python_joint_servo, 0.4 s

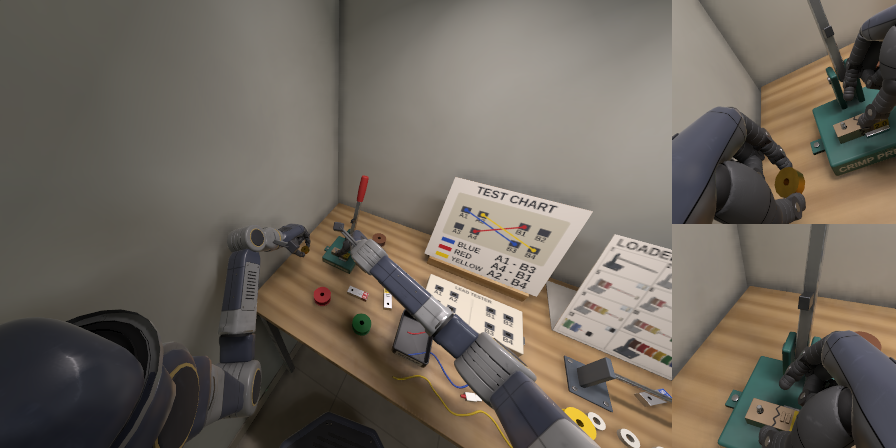R joints -6 48 -58 61 10 -49 90, 607 153 76, 13 58 -80, 97 -22 0, 23, tips 15 20 124, 15 74 125, 6 43 75, -10 40 66, -21 39 60. L joints 26 19 -6 95 31 -73 -20, 548 266 96, 18 -23 -96, -98 9 -20, 12, tips 15 -28 124, 16 -65 125, 7 -45 63, -10 -43 56, -22 -42 51. Torso joints 599. Base. Camera 113 26 665, 70 21 -68, 29 -96 0
right.servo_j([-0.102, 0.842, -1.014, 1.072, 0.177, -0.852, 1.579])
right.gripper.move(0.023)
right.move_thumb(0.015, 0.020, 0.124)
right.move_index(0.015, 0.074, 0.125)
right.move_middle(0.006, 0.043, 0.075)
right.move_ring(-0.010, 0.040, 0.066)
right.move_little(-0.021, 0.039, 0.060)
left.servo_j([0.453, 0.328, -0.097, 1.666, 0.545, -1.272, -0.351])
left.gripper.move(0.012)
left.move_thumb(0.015, -0.028, 0.124)
left.move_index(0.016, -0.065, 0.125)
left.move_middle(0.007, -0.045, 0.063)
left.move_ring(-0.010, -0.043, 0.056)
left.move_little(-0.022, -0.042, 0.051)
torso.move(0.599)
base.move(0.000, 0.000, 0.000)

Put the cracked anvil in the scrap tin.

right.servo_j([-0.186, 0.847, -0.997, 0.919, 0.134, -0.748, 1.631])
right.gripper.move(0.022)
right.move_thumb(0.015, 0.023, 0.124)
right.move_index(0.015, 0.072, 0.125)
right.move_middle(0.006, 0.044, 0.074)
right.move_ring(-0.009, 0.040, 0.066)
left.servo_j([0.456, 0.331, -0.095, 1.660, 0.559, -1.280, -0.365])
left.gripper.move(0.000)
left.move_thumb(0.017, -0.045, 0.119)
left.move_index(0.018, -0.048, 0.119)
left.move_middle(0.007, -0.044, 0.063)
